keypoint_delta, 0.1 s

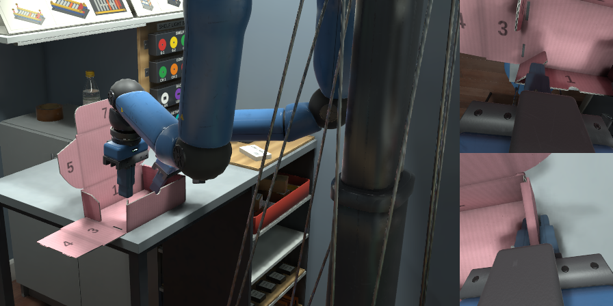R -174 604 1437, -44 83 34, 56 -4 83, 14. L -227 540 1255, -6 100 5, 56 0 83, 0. Base. Camera 627, 1 33 94, 100 -2 0

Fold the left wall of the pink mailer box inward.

R501509500501497512496496504 L497498501501501499501501499 B500500500
